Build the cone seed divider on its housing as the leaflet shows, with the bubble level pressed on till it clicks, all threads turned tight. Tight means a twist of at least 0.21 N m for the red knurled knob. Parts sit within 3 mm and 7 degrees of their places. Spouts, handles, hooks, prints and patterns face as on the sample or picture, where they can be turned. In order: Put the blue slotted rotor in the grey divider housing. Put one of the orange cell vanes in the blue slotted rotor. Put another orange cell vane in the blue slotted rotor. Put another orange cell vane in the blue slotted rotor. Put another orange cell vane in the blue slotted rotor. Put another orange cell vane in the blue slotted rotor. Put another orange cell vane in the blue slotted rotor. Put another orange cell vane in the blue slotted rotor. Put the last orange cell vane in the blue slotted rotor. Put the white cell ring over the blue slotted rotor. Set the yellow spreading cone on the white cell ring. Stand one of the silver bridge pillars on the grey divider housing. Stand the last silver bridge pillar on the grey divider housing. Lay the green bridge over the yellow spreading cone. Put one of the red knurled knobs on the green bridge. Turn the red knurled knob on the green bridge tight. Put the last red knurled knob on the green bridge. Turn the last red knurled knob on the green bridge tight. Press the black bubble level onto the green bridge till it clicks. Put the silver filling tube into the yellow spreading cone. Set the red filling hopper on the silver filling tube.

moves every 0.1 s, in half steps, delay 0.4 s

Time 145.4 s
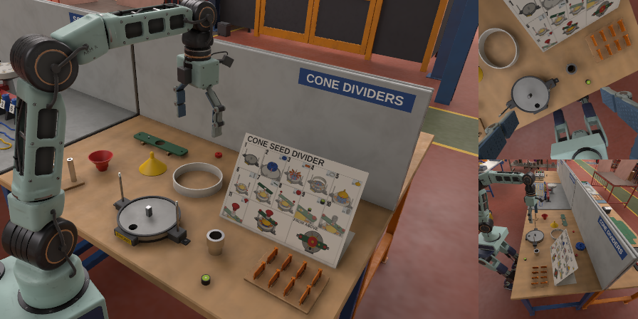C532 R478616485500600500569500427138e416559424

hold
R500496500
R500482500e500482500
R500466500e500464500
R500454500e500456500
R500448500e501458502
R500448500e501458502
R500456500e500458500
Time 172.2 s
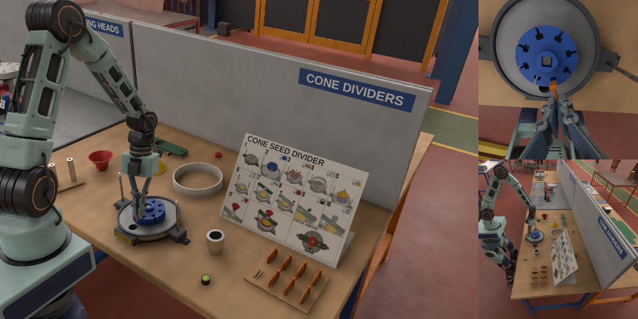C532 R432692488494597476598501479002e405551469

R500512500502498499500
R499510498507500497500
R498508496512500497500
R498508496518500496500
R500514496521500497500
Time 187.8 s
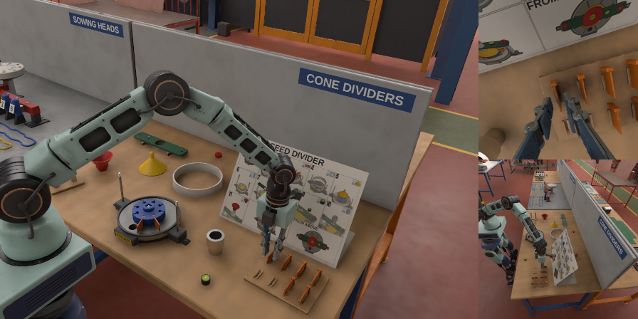C532 R534706464500600500583500444023e465582453

R500500500503500501477
hold
R500500500500500500500
hold
hold
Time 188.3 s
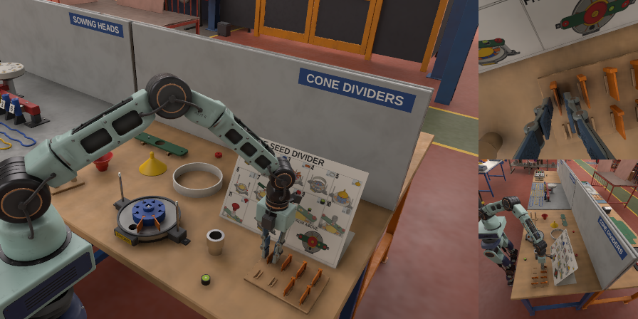C532 R534708464500600500583500444023e466583453

hold
hold
hold
R500486500
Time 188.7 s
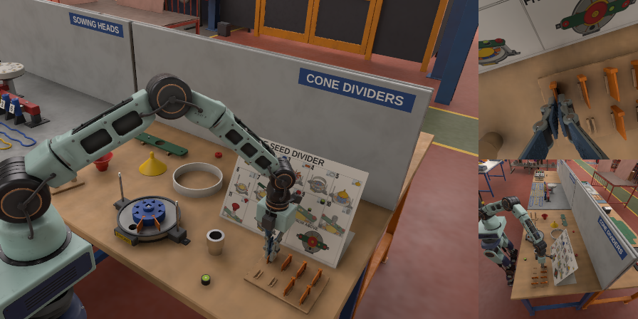C532 R534708464500600501583500444002e466583453

R497470499
R488446499
R473430500498502501500e462448505
R444430503499506503500e446434508
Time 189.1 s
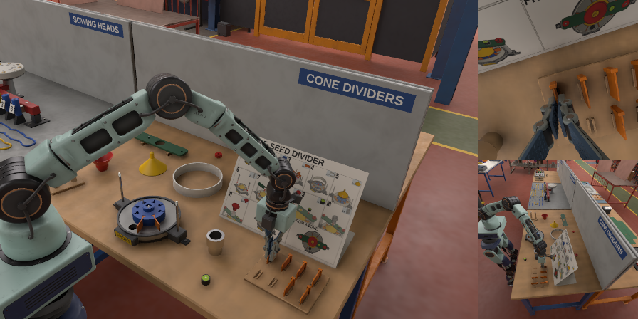C532 R534707464500600501583500444002e465583453

R415446503497510504500
R399468502497510504500
R394484500496510506500
R392492501496510506500
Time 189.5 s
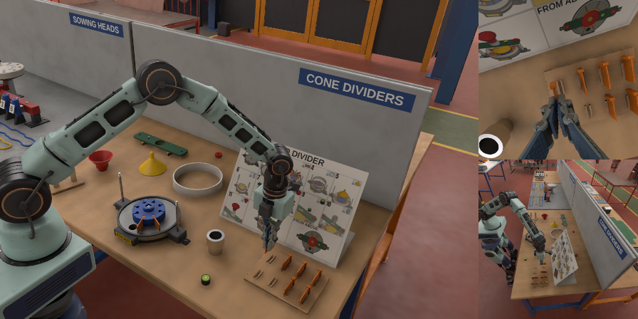C532 R530695464500600500582500443002e461576453

R391494504496510506500
R388494507497510504500
R388494512497512504500
R391494517496512506500
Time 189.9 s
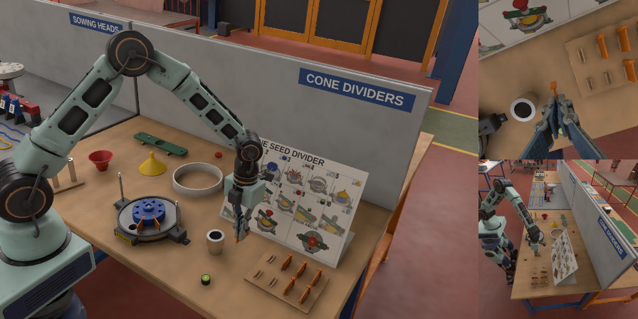C532 R505689464498600499577501436002e444559454

R391494524496510506500
R396494528495510504500
R394494533497512504500
R397494541498512505500
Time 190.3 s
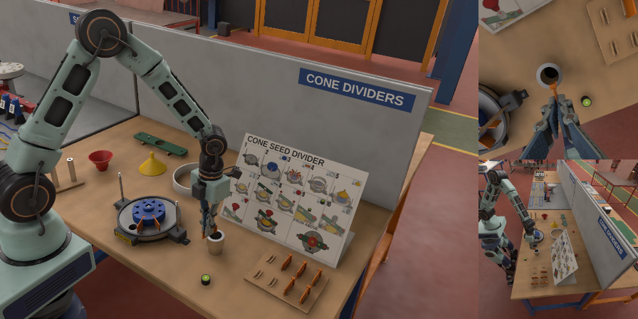C532 R483688466496600498572501431002e433552453

R402494545498510505500
R405494551498510505500
R404494555497510504500
R407494561497510504500
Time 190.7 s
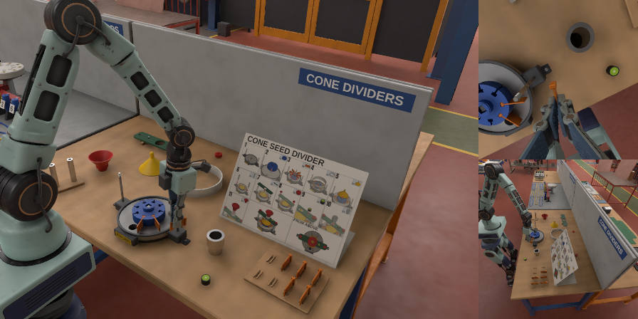C532 R460686473493600495566501425002e420546454

R411498559497510504500
R421512554497510504500e468510531
R433528546497508504500e477518540
R462532527e494518534
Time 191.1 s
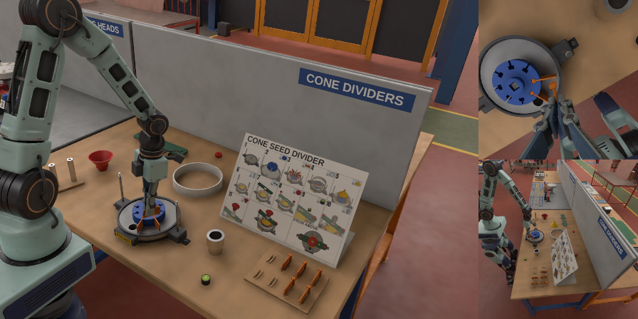C532 R439685484490599494560501420002e410544455

R486530511501502502500e505514524
R498518501e507508514
R500510500
R500504500
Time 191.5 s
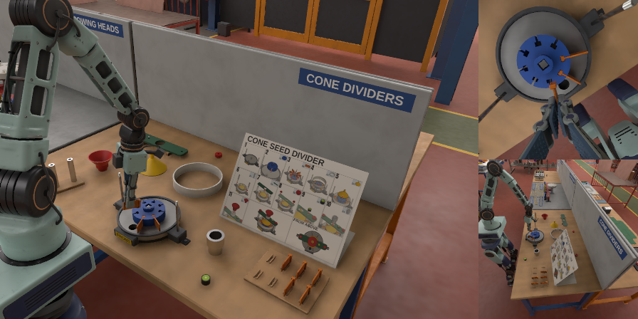C532 R423689494488599491555499417002e402546461

hold
hold
R500506500
R498514501502502499500
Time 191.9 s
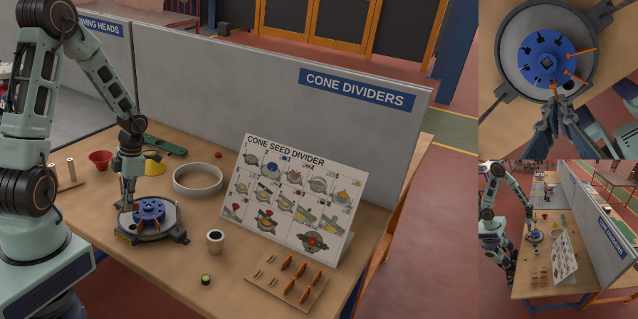C532 R422692495488599492554500416002e403548465

R498516501
R498514501
R497510499503500496500
R497508499506500490500
R496508497510500484500
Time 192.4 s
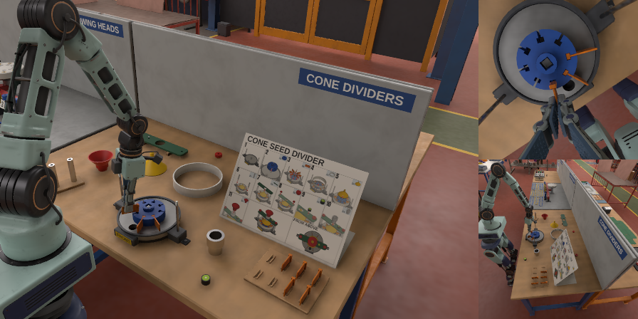C532 R422694495488599493554500416002e404549466

R496512497512500483500
R497522499507500488500
R499528498
R500526500
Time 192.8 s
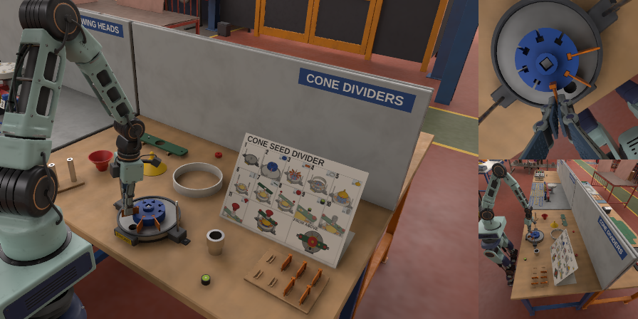C532 R422696495491599495554501416002e403549466

R500518500
R500510500
hold
hold
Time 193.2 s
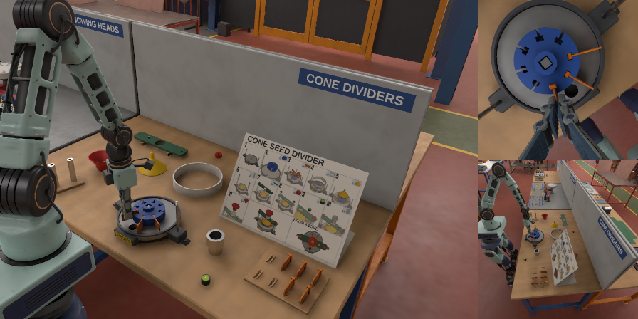C532 R421701494500600500554500416002e401550469

R498502501500500500517
hold
hold
hold
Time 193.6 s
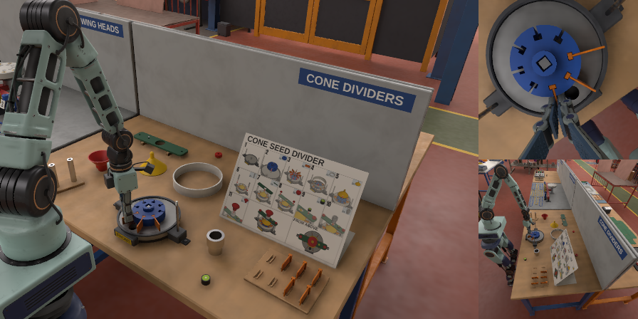C532 R421703494500600500554500416002e402551470

hold
R500500500
hold
hold
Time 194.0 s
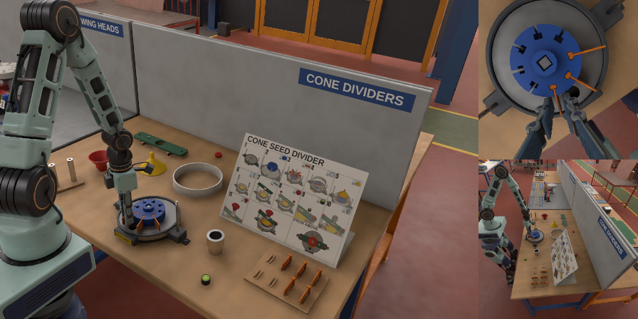C532 R421703495500600500554500416023e402551470

R500488500
R502472499
R508452494
R520444486500498500500
R547454468500494500500
R577472452500492500500
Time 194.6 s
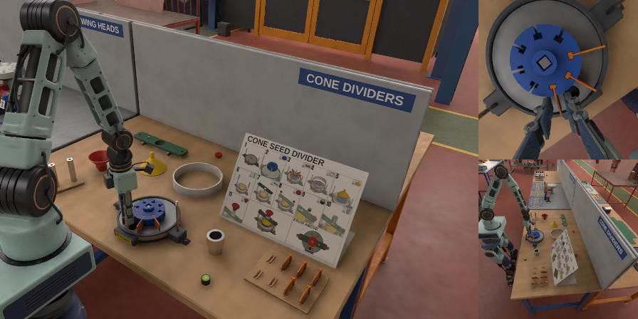C532 R421702495500600500554500416023e402550469

R590486443500490500500
R593496440499490498500
R595500439497490499500
R596500442497490499500
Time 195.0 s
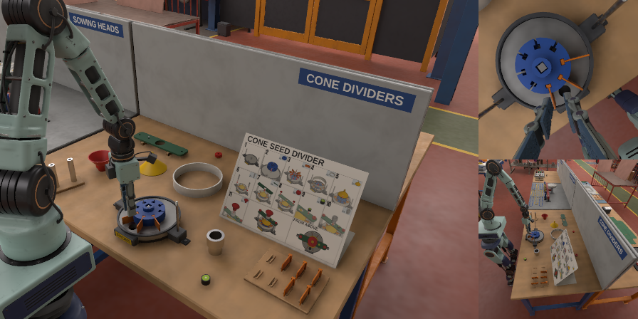C532 R426692491500600501556501417023e401544459

R596500447499490498500
R597500449499490498500
R600500454499490498500
R603500461499490498500e554522501
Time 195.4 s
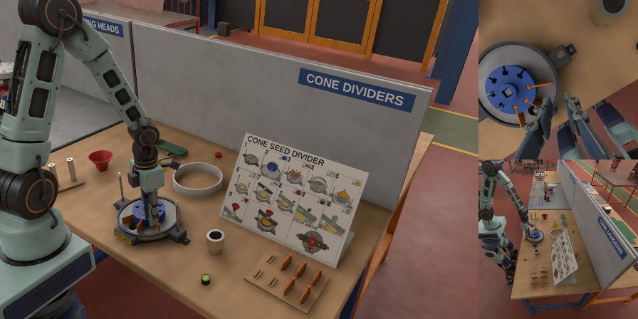C532 R446690478500600501561501421023e412543453

R603500466497490499500
R606500471499490498500
R609500476499490498500
R610500480499490498500
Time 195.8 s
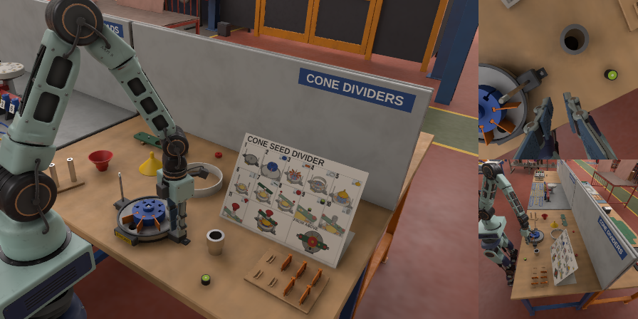C532 R470690467500600501568501427023e427547450

R609500487499492498500
R608500490499492498500
R611500491499490498500
R612500493502490499500
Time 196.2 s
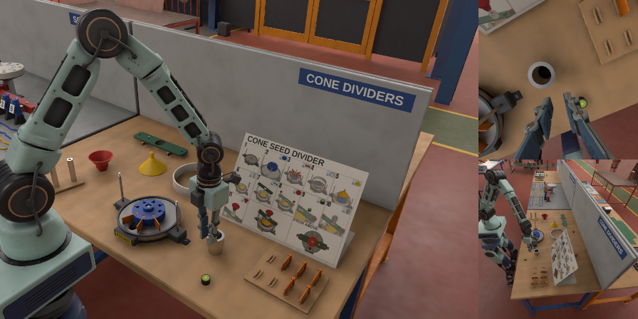C532 R491690461500600500573500431023e436552450

R608502494502490499500
R607504495501490497500
R598516495501492497500
R580530495501494497500
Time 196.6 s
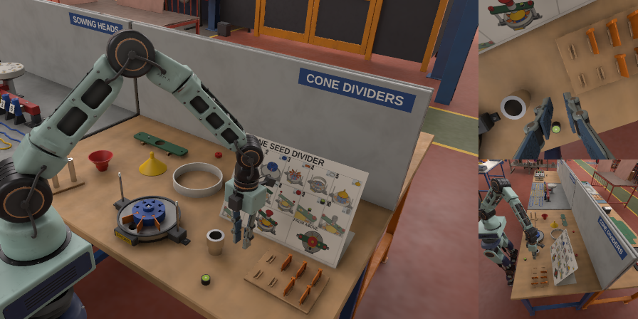C532 R517690458499600499578500438023e453565449

R550534498499496498500
R521528501
R505516502
R500504500501500497500
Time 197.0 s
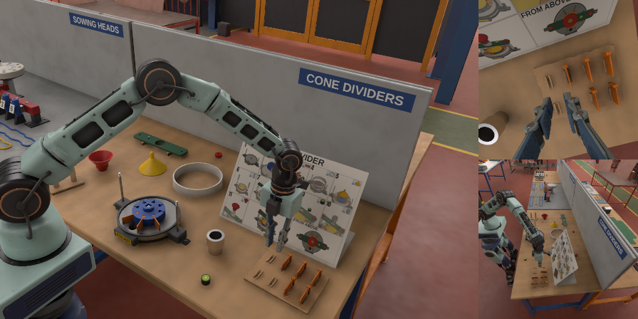C532 R539692457499600500582501443023e466580447

hold
R500500500
R501502502
R500512500
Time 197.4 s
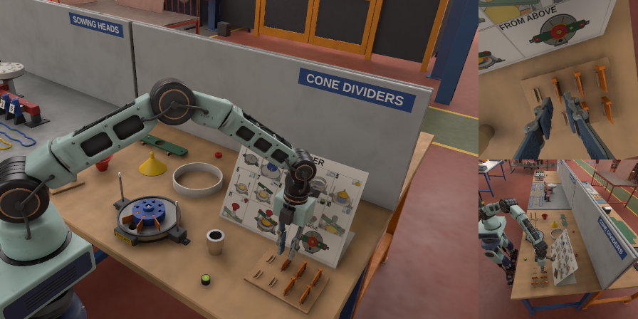C532 R544697457499600500583500444023e468584447

R500524500502500499500
R500538500
R500546500
R502536499
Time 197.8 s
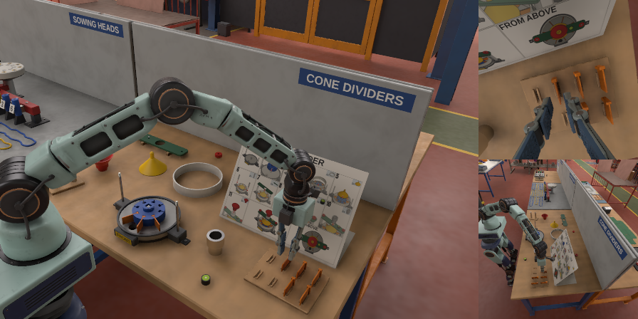C532 R544698457500600500583500444023e468584447

R500522500
R500508500
hold
hold
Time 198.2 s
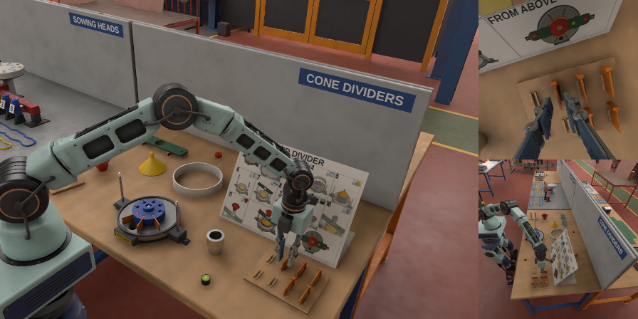C532 R544705457500600501583500444023e470587447

R500500500500500500477
hold
hold
hold
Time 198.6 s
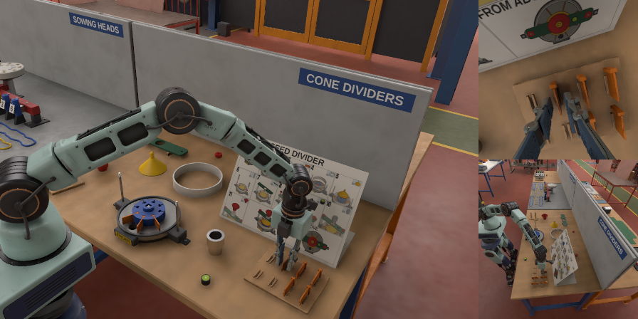C532 R544708457500600501583500444023e471589447

hold
hold
hold
hold
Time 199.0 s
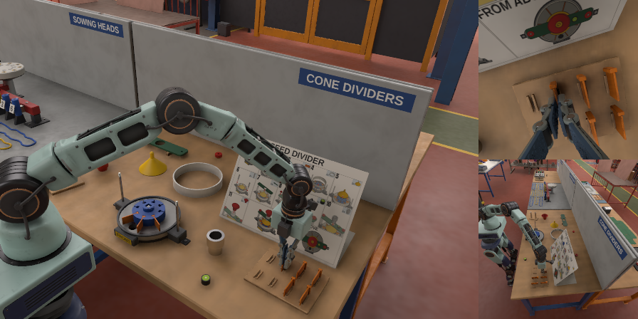C532 R544708457500600501583500444002e471589447

R500488500
R497472504e488482508
R483452515500504500500
R463442529500512500500
R439452549499520503500
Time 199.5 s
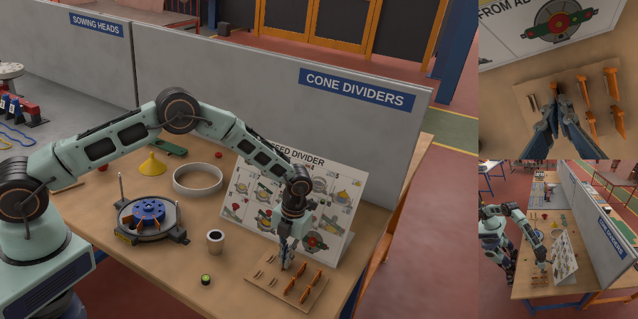C532 R544708457500600501583500444002e471589447

R424472563500524504500
R414486570500526504500
R413488569500528504500
R411488568499528507500
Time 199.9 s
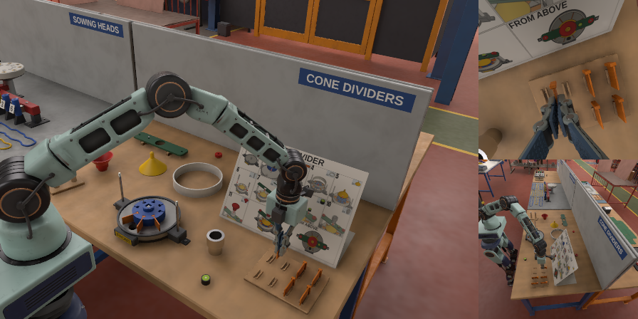C532 R538697461501600501579500439002e466581450

R410490566499528507500
R409490560500528504500
R401490557500530504500
R400488551500528504500
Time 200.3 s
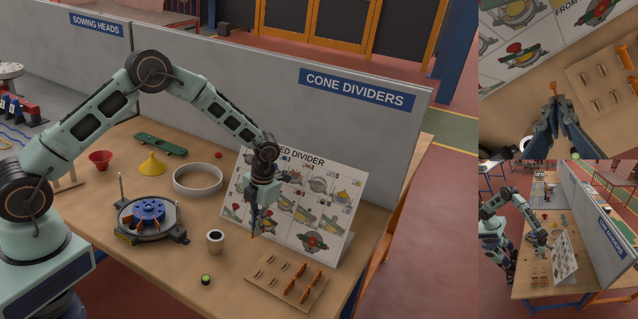C532 R520694476498600501565502424002e455572458

R402490545498528505500e437474522
R397490541498528505500e435474518
R395490535498528505500e436472511
R392488530498528505500e436470505
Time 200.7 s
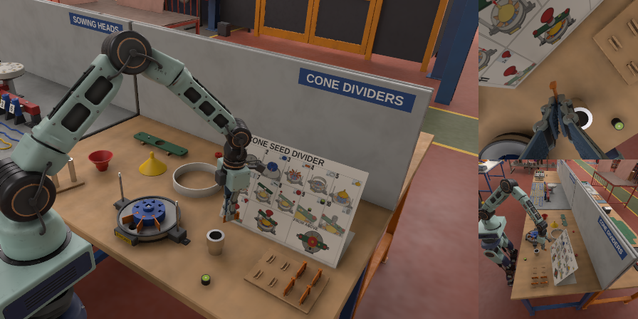C532 R496691490495600502545504411002e439563466

R391488526498528505500e436470500
R391490522498528505500e438472497
R390490520498528505500e440474491
R391490517498528505500e441476488
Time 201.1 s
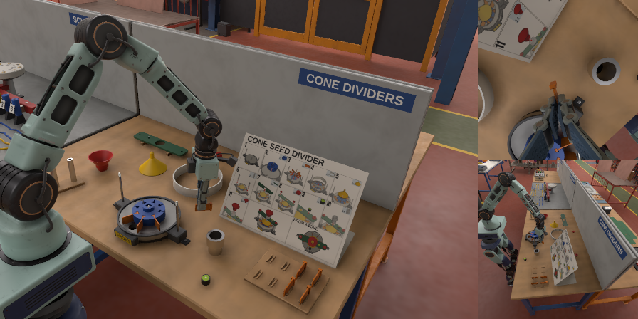C532 R474689498492600502525504403002e424556468

R392490519498528505500e443478488
R390490520498528505500e445480487
R392494519496526506500
R401508517498524505500
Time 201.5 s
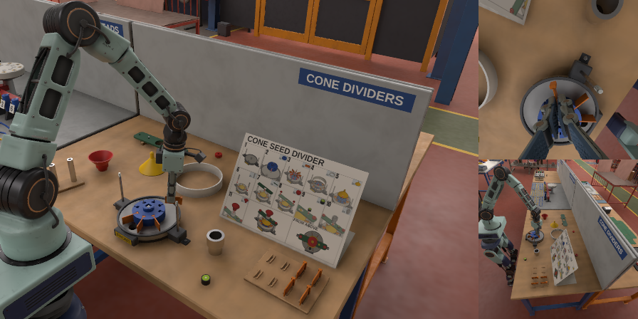C532 R450687502490599503504503400002e411550467

R420522514498520505500
R449530509500512504500
R479528503501504502500
R497520499
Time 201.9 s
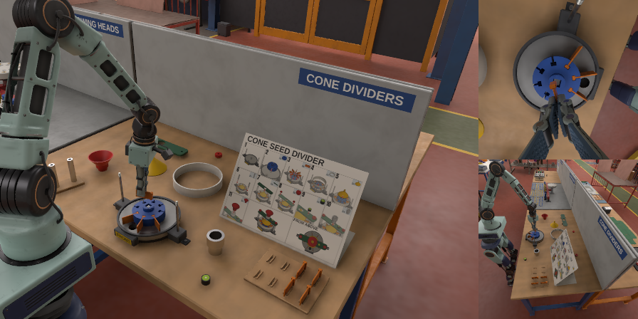C532 R427686506487599503484501401002e399547465

R500510500
R501504502500500500500
hold
hold
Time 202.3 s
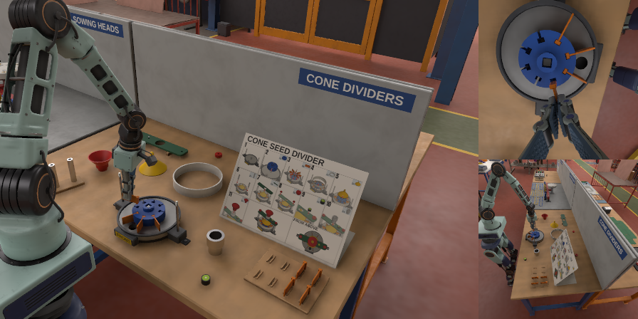C532 R420692507486599503478500402002e398549468

hold
R500506500
R500514500
R500516500
R500514500
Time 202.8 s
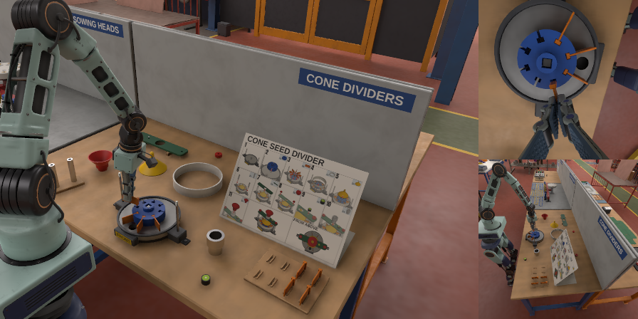C532 R420692507486599503478500402002e399550468

R498510501497500495500
R496508502497500488500
R495510503496500482500
R496514500495500480500
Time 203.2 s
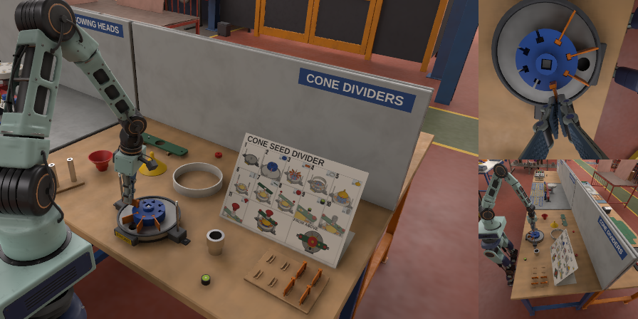C532 R420695507486599503478500402002e399551470

R496522502498500486500
R498528501
R499526498499500498500
R500518500
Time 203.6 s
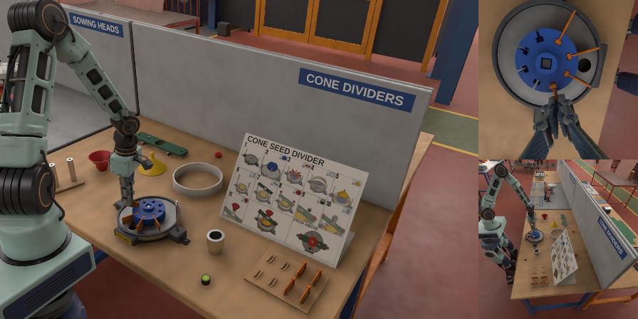C532 R419698508497600500478499402002e392553473

R500508500
hold
hold
R500502500500500500517
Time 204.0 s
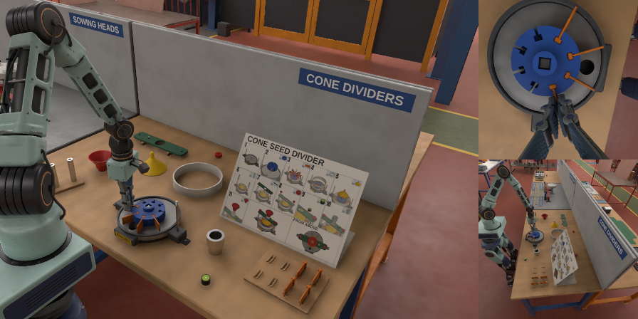C532 R419702508500600499478499402002e391555476

hold
hold
hold
hold
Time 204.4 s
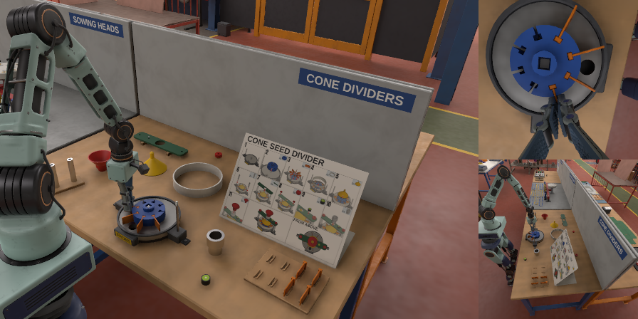C532 R419703508500600500478500402002e391556477

hold
hold
hold
R500486500
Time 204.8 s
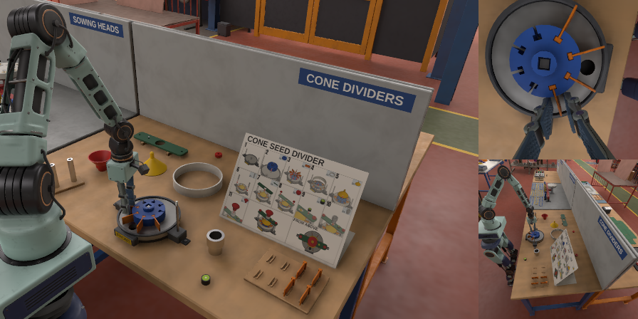C532 R419703508500600499478500402023e391556477

R502470499
R507452492500498500500
R517444481500494500500
R544452457500486500500
R568470434500478500500
R581488423498474501500
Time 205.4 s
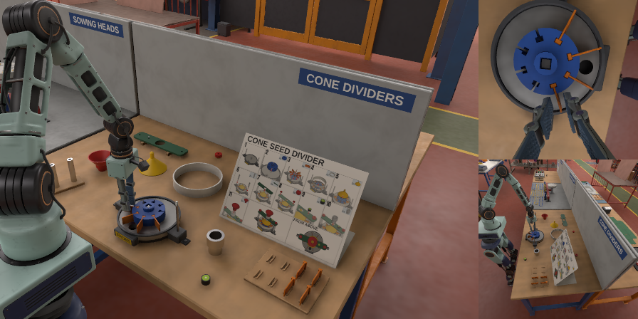C532 R419699507500600500479500402023e390554475

R582498421498474501500
R582500421500474500500
R582500421499474498500
R581500423499474498500
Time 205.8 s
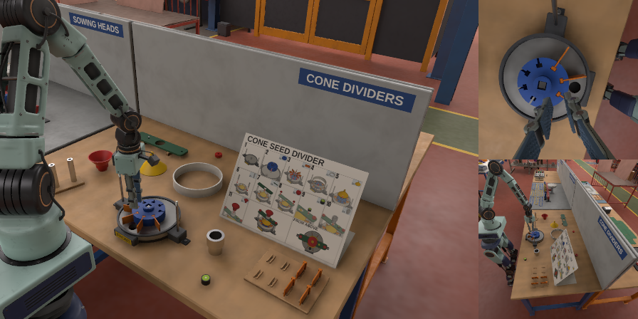C532 R432690495500600500493500400023e398546463

R583502424497474499500
R587502427497472499500
R590500430499472498500e554510483
R591500436500474500500
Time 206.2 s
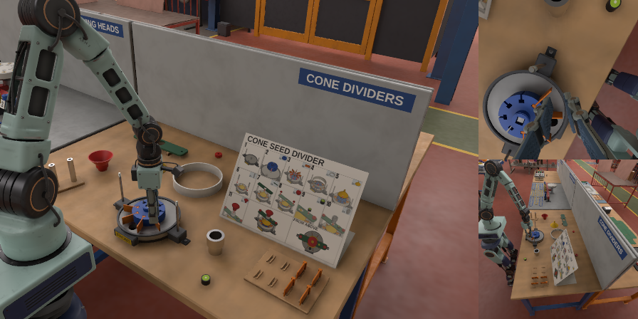C532 R448690480500600501510501401023e408544458

R595500439498474501500
R599500443499472498500
R600500449499472498500
R603500455499474498500
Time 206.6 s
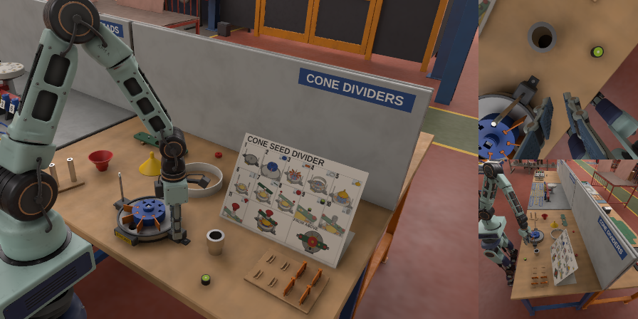C532 R467690464500600501530501405023e420545452

R604500458499474498500
R608500461499474498500
R606500467499474498500
R609500467499474498500
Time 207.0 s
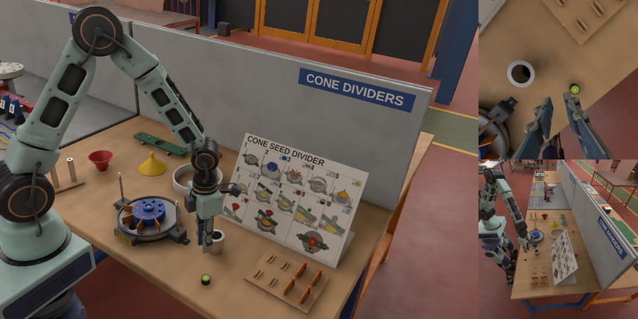C532 R488690453499600500549501413023e434549448

R608500466502474499500
R608500466502474499500
R604504467499474498500
R598516473499476498500
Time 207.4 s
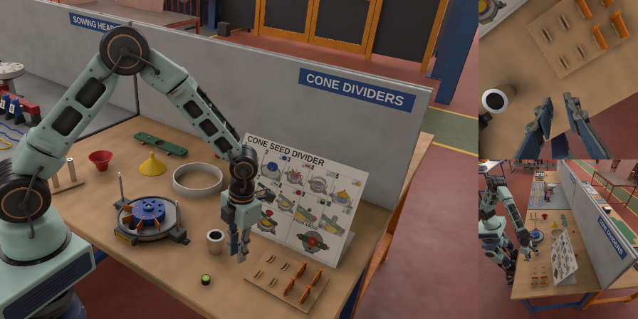C532 R511690445499600500565500424023e447557445

R580530477501482497500
R550534485501490497500
R522530494501496497500
hold
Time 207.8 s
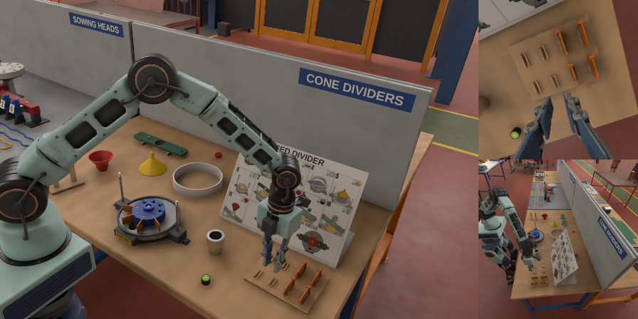C532 R534690438499600499579501438023e461569439

R501506502
R498500501499500498500
R498500501e496500511
hold
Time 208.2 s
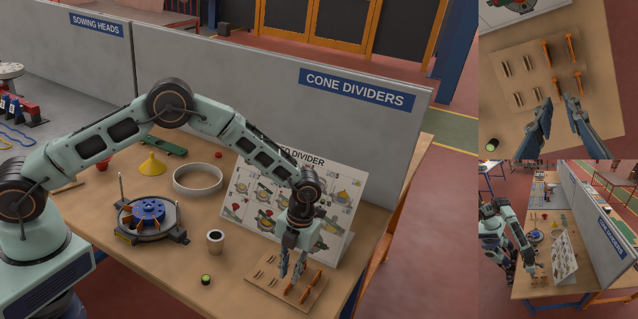C532 R543697435499600500583501444023e470580436

hold
R502512499
R500526500
R500540500
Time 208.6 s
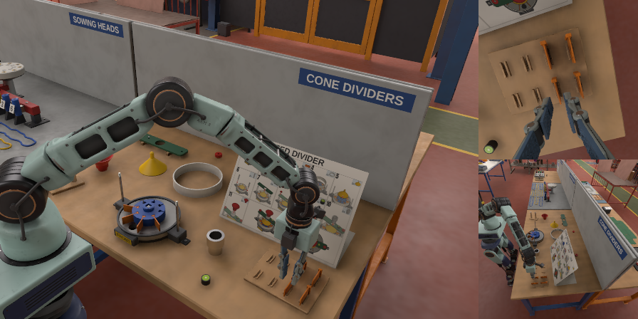C532 R543697435500600500583500444023e469580437

R500544500502500499500
R500538500
R502524499
hold
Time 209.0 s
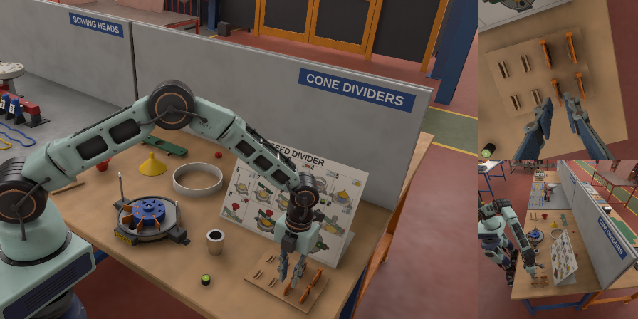C532 R543701435500600500583500444023e470581437

hold
R498500501500500500477
R498500501
hold
